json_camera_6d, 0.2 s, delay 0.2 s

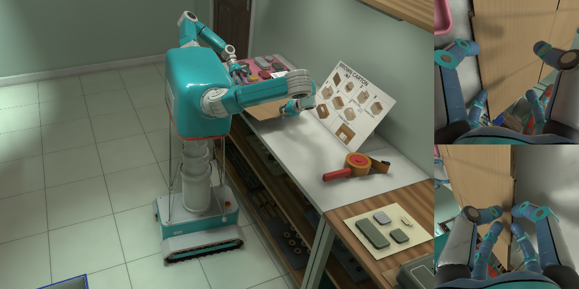R 332 -153 1872, -31 18 93, -42 85 -31, 19, tips 0 -16 124, 17 0 123, 0 17 123, -16 0 123. L 138 -347 2197, 35 91 -21, 83 -41 -39, 86, tips 0 50 123, 50 0 123, 0 -49 123, -50 0 123. Base. Camera 1112, 2 -79 -61
{"right": {"position": [0.332, -0.153, 1.872], "rotation": [0.853, 0.489, 0.183, -0.423, 0.852, -0.307], "gripper": 0.019, "thumb": [0.000, -0.016, 0.124], "index": [0.017, 0.000, 0.123], "middle": [0.000, 0.017, 0.123], "ring": [-0.016, 0.000, 0.123]}, "left": {"position": [0.138, -0.347, 2.197], "rotation": [0.439, 0.040, 0.898, 0.828, -0.406, -0.387], "gripper": 0.086, "thumb": [0.000, 0.050, 0.123], "index": [0.050, 0.000, 0.123], "middle": [0.000, -0.049, 0.123], "ring": [-0.050, 0.000, 0.123]}, "base": [0.000, 0.000, 0.000]}

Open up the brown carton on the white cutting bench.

{"right": {"position": [0.312, -0.225, 1.872], "rotation": [0.851, 0.489, 0.193, -0.421, 0.853, -0.307], "gripper": 0.017, "thumb": [0.000, -0.015, 0.123], "index": [0.014, 0.000, 0.123], "middle": [0.000, 0.015, 0.123], "ring": [-0.016, 0.000, 0.124]}, "left": {"position": [0.139, -0.346, 2.196], "rotation": [0.462, 0.098, 0.881, 0.809, -0.454, -0.373], "gripper": 0.088, "thumb": [0.000, 0.050, 0.123], "index": [0.051, 0.000, 0.123], "middle": [0.000, -0.052, 0.123], "ring": [-0.050, 0.000, 0.123]}, "base": [0.000, 0.000, 0.000]}
